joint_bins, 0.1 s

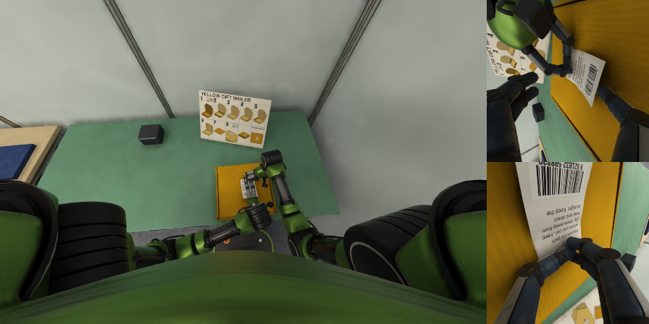R joints -16 -2 101 2 -98 -80, 421 -24 74, -7 67 -74, -9 73 67, 0, tips 0 2 142, 12 6 147, -12 7 147. L joints -68 -13 115 -16 -99 74, 336 -30 127, 82 14 -56, -55 -9 -83, 83, tips 0 51 146, 12 -49 147, -12 -50 147. Torso joints 706. Base. Head 0 62. Camera 94 -1 893, 47 0 -88, 0 -100 0

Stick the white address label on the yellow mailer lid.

128 128 128 128 128 128 0 128 128 128 128 128 128 128 128 128 128 128 128 128 127 128 186 128 129 128 128 127 128 128 127 128 128 128 128 128 128 128
